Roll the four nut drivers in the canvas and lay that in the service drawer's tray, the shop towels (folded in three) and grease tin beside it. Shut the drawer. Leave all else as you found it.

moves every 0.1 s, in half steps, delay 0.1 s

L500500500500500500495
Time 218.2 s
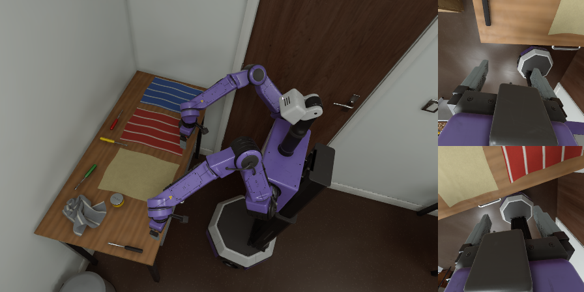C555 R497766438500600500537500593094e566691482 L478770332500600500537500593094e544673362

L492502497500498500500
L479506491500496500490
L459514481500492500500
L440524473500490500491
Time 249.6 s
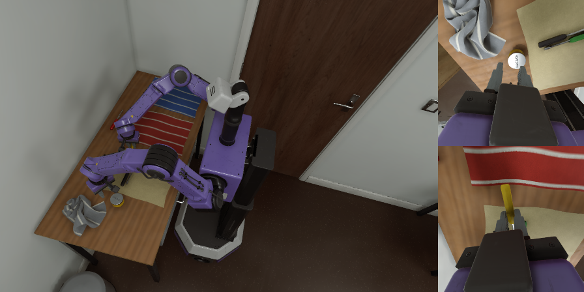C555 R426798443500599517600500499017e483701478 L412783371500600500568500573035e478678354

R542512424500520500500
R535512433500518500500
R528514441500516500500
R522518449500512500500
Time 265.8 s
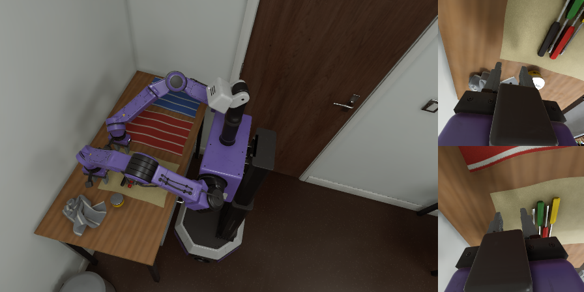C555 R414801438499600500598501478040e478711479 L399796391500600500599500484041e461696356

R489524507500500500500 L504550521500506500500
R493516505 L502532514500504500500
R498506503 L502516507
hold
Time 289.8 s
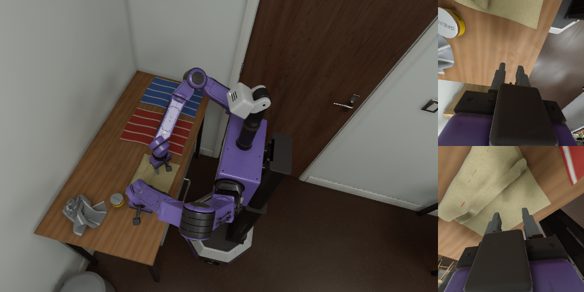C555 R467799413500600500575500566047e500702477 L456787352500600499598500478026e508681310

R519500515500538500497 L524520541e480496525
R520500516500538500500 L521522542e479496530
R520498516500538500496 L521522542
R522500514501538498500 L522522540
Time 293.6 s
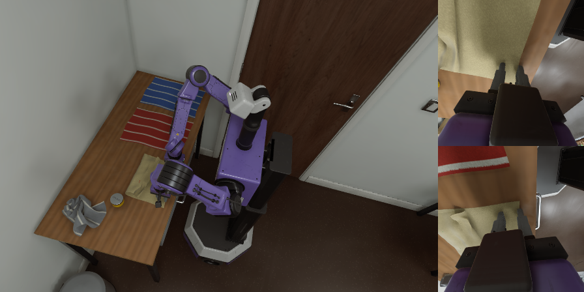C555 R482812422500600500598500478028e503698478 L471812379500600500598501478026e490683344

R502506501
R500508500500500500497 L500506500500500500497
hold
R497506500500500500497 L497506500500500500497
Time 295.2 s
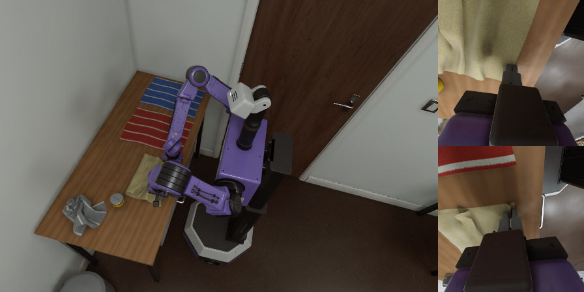C555 R480812423500600500598500478007e502699479 L468812379500600500597500478001e488684343

hold
hold
hold
R499500502501500498506 L497500500500498500508
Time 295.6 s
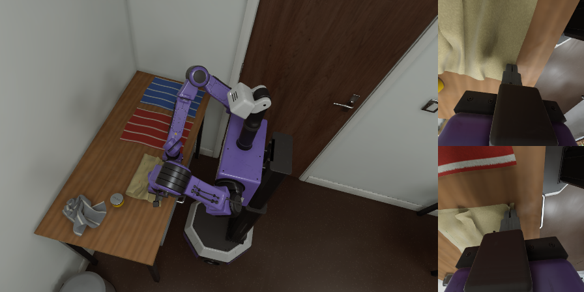C555 R480812423500600499598500478002e502699479 L468812379500600500597500478001e488684343

R498496503501500498516 L496494499500498500518
R495492503 L493490499
R493486502502500501514 L492486501500500500513
R490486503 L488486503
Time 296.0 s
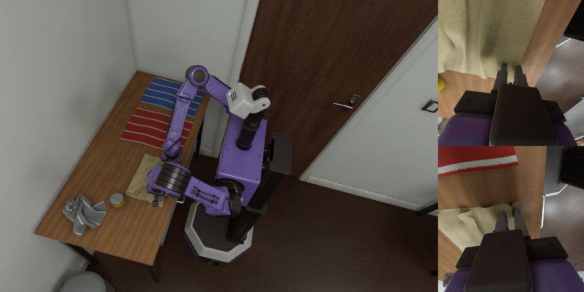C555 R479812423500600500598500478031e502699479 L468811379500600500598500479031e488684342

R488488503500500500510 L485488503500500500510
R485492503 L482492504
R485494503 L485494503
L490496503
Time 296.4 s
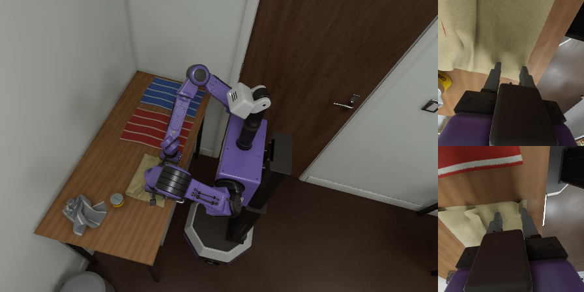C555 R477809424500600500598500478042e503698480 L465809380500600500598500479042e488684340

hold
R500500500 L500500500
hold
hold
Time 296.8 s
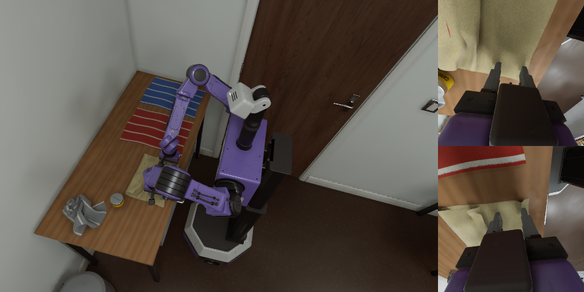C555 R476809424500600500598500478042e503698481 L464809380500600500598500479042e488684340

R501502498 L501502498
R504504498 L506504499
R507506498 L510506497
R510506497 L511508499
R510506497 L511508499
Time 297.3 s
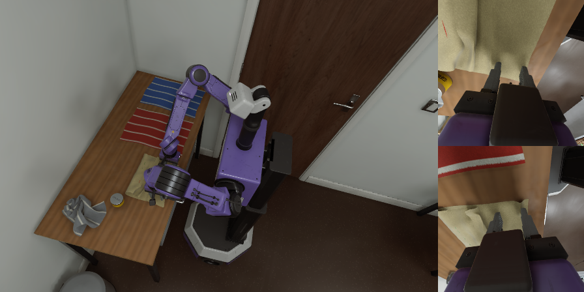C555 R477810424500600500598500478042e503699480 L465810380500600500598500479042e488684340

R510506497 L511508499498502499500
R510508497 L512508497
R510508497 L511508499
hold
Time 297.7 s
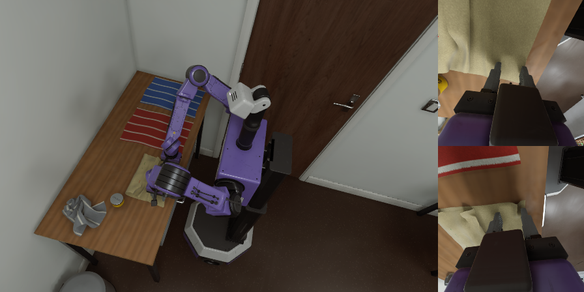C555 R478811423500600500597500478042e502699480 L467811380500600500597500478042e488684342

L503502500
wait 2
R500502500 L500502500
R500504500 L500504500
R500506500 L500506500
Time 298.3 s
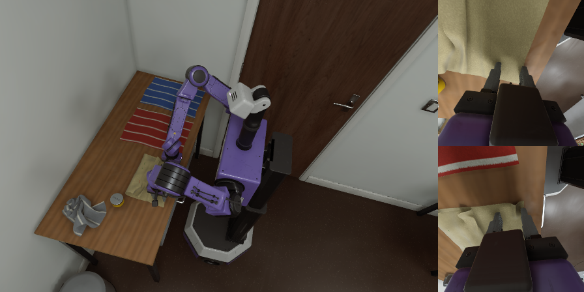C555 R479812423500600500598500478042e502699479 L468812379500600500597500478042e488684342

R500506500 L500506500
R500506500 L500506500
R500508500
L500506500
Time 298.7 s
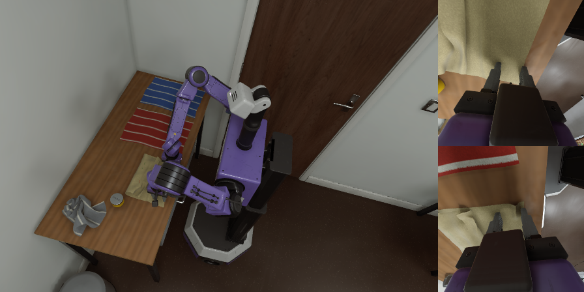C555 R479812423500600500598500478042e502699479 L468812379500600500598500478042e488685343

L500506500500500500500
R499506502500498500496 L500506500500500500496
L497506500
R496506502500500500496 L496506502500500500495
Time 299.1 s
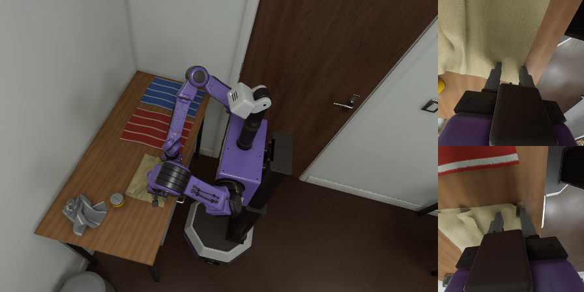C555 R479812423500600500598500478038e502700479 L468812379500600500598500478038e488685343

R493506502 L493504502
R490506503500500500496 L492504501500500500495
R490506503 L492506501
R492506504500500500496 L492506501500500500496
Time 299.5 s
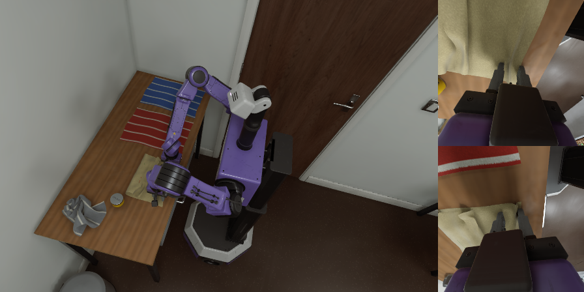C555 R478812423500600500598500478030e502700479 L467812380500600500598500478030e487685343

R493506502 L492506501
R492506504500500500496 L492506501500500500496
R490506503 L492504501
R490506503502500501496 L492506501500500500496
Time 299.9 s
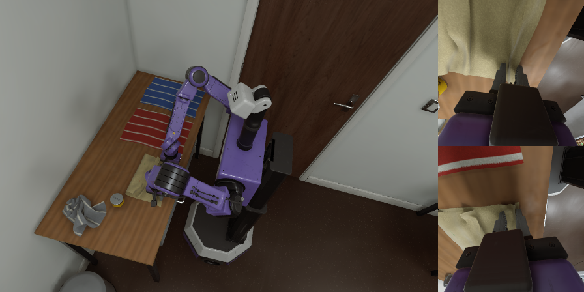C555 R477812423500600500598500478022e501700480 L466812380500600500598500478022e487686343

L492506501
R493508502500500500495 L492506501500500500496
R492506504 L492506501
R490506503501500498496 L490506503500500500495
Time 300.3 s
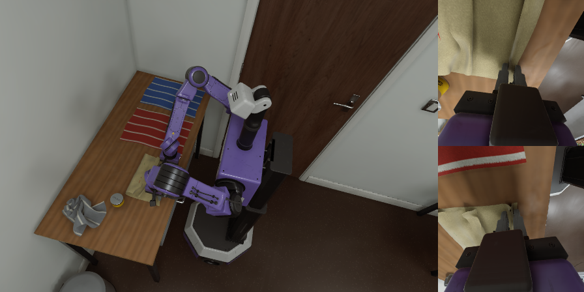C555 R476812423500600500598500478014e501700479 L465812380500600500597500478015e486686342

R488506503 L488506503
R488508503500500500497 L489506501500500500497
L490506500
R493506502500500500497 L493506499499500502497
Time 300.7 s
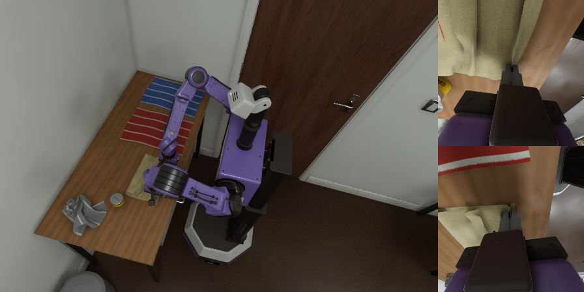C555 R475812424500600500598500478005e501701480 L464812380500600500597500478004e486687342

L494506501
R496508502
hold
hold
R496508502500500500505 L497506500500500500505
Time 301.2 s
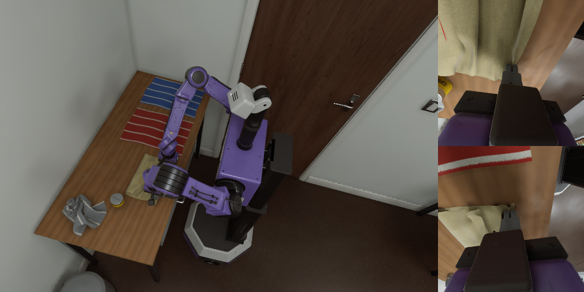C555 R474812424500600500598500478002e501701480 L463812381500600500597500478002e486686343

hold
hold
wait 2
R498504503 L497502500
R496500502 L496498502
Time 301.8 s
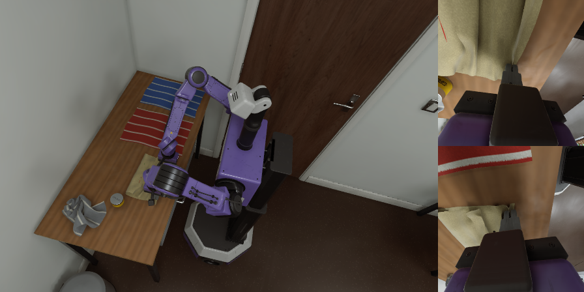C555 R474812424500600500598500478002e501701480 L463812381500600500597500478002e486686343

R495490503 L495490503
R495480503 L495478503501500498500
R493468505 L492468504
R491464505 L491462505
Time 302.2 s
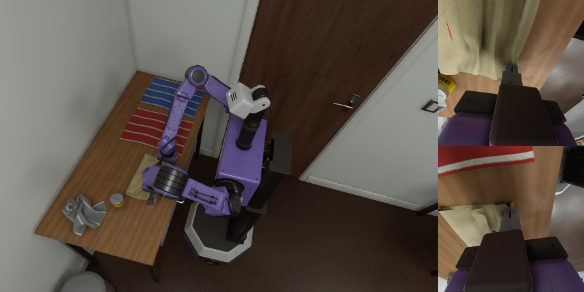C555 R473810425500600500598500478002e502700481 L462810381500600500597500478002e487686341

R486460505 L485460506
R481460505 L481460505500498497500
R476460504500502497500 L476460504498498496500
R473460505 L473462505499500494500
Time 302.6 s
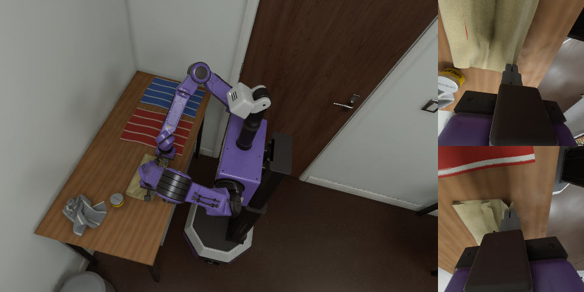C555 R471803425500600500598500479002e504698483 L459803382501600500598499478002e489684337

R471462505499500494500 L472464506499500494500
R468466508499500494500 L468468508499500494500
R467474510499500492500 L465472508497500495500
R465478508 L465478508498500493500
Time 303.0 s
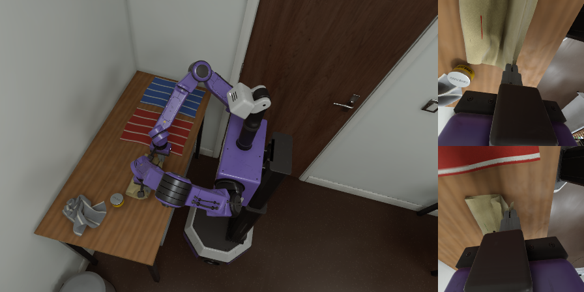C555 R465796426503600500597497478002e505697485 L454796383504600500598496478002e489684334

R463482509498500493500 L463482509498500493500
R461484508498500493500 L460484509499500494500
R458486508499500492500 L458486508498500493500
R457488510499500492500 L455488508498500493500
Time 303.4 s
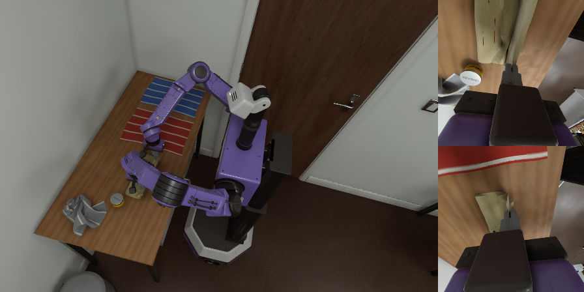C555 R458793428508600498597492478002e504699485 L447793385508600498597491478002e486687335

R457492510499500492500 L457492510499500492500
R457494510498500493500 L457494510499500492500
R459500511498500493500e485518480 L459500511499500492500
R459504511498500493500 L460506509498500493500
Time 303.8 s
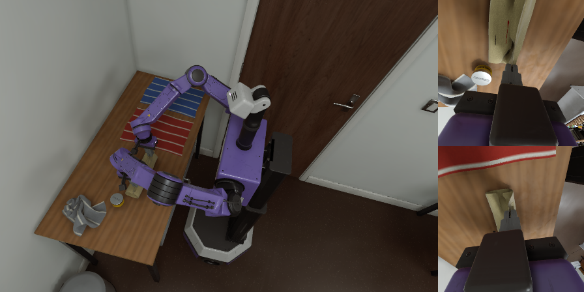C555 R451791430513599497597486478002e501703483 L439791386514599497597486478002e482691337

R460514509499500492500 L460514509498500493500
R460520509499500492500 L460520509498500493500
R463526509499500492500 L463526509499500492500
R463528509498500493500 L464530507499500492500
